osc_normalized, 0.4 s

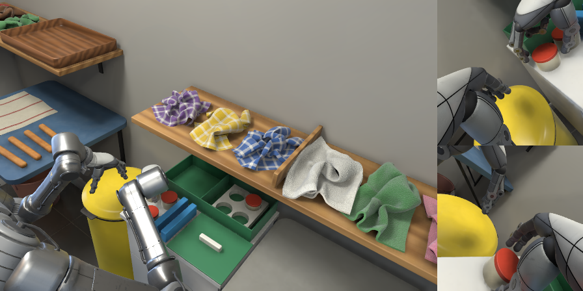R 571 -31 781, 21 13 -97, 51 83 22, 68, tips 12 9 134, 25 93 135, 7 93 135, -11 44 71. L 478 90 788, 0 0 -100, -100 0 0, 104, tips 9 10 133, 25 -112 135, 6 -113 135, -11 -113 131. Base. Camera 57 -743 1637, 62 51 -60, 68 -73 7

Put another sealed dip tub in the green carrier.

[0.000, 0.001, -0.004, 0.000, 0.000, 0.000, -0.13, 0.009, 0.026, 0.000, 0.000, -0.033, 0.000, 0.000, -0.028, 0.000, 0.000, 0.000, 0.000, 0.000, 0.000, 0.000, 0.000, 0.000, 0.000, -1.00, 0.000, 0.000, 0.000, 0.000, 0.000, 0.000, 0.000, 0.000, 0.000, 0.000, 0.000, 0.000, 0.000, 0.000, 0.000]
